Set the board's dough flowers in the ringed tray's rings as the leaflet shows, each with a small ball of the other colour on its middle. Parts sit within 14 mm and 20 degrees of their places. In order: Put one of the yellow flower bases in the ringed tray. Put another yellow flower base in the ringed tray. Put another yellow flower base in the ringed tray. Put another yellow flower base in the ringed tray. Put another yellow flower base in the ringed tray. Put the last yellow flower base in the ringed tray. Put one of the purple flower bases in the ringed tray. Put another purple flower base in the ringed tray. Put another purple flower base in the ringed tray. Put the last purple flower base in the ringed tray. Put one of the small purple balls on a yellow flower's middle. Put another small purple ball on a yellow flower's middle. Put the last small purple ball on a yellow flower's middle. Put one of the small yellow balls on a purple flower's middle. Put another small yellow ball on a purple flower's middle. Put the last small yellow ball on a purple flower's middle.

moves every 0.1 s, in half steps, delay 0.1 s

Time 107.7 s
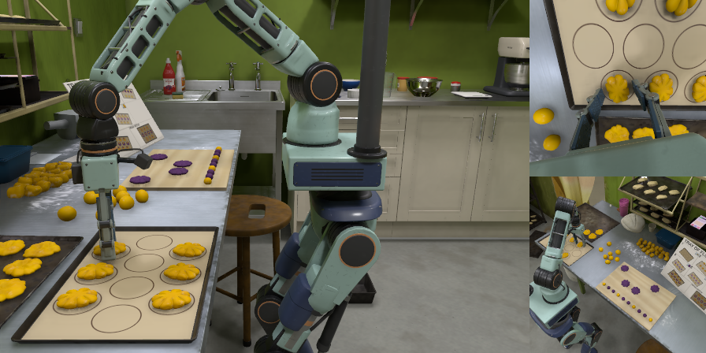C517 R426601462500600500529500404064e468474514

R499456504
R497436527
R494432554500502500508
R490446583500504500500
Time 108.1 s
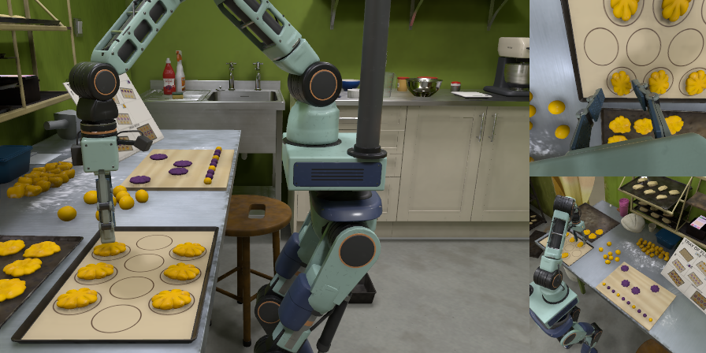C517 R426591466500600500529500404064e471469517

R488470600500504500500e517468564
R485488608501504499500
R485496611501504499500
R487498610501506499500
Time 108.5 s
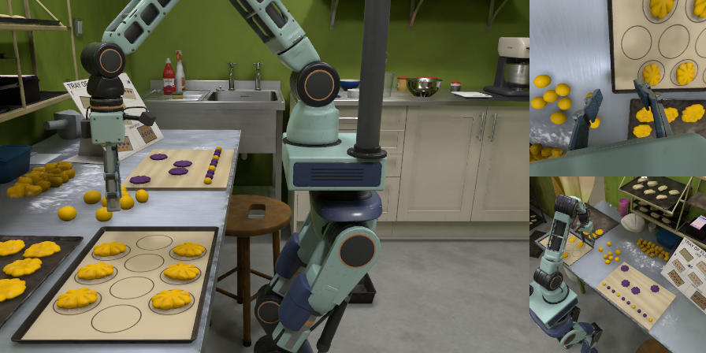C517 R423585488499600500526500403072e476461531

R487498610
R487500612500504500500
R485500611500506500500
R487500612501506499500
